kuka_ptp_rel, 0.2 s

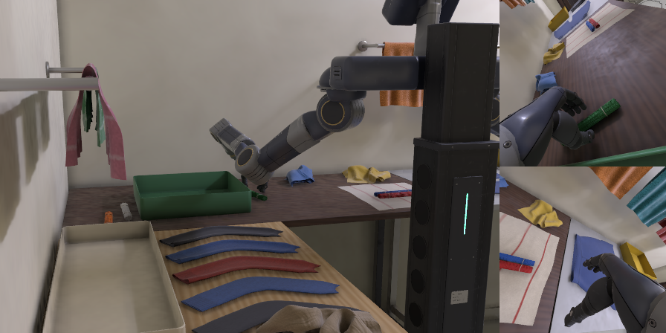R joints 91 62 -60 135 58 -104 40, 346 -343 173, 0 0 -100, 95 -32 0, 96, tips 15 -12 123, 21 106 124, 4 106 125, -13 107 122, -28 104 102. L joints 44 59 -45 52 75 -97 -82, 549 313 26, -1 0 -100, -19 98 0, 43, tips 15 -18 124, 21 -76 126, 4 -76 126, -12 -77 122, -28 -79 109. Torso joints 476. Base. Camera -1259 812 468, 95 -25 -19, -26 -97 0

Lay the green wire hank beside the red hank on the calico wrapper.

L: PTP_REL {A1 -0.12, A2 -0.64, A3 -0.12, A4 -0.73, A5 -0.41, A6 0.74, A7 -0.95}
L: GRIP(43.4)
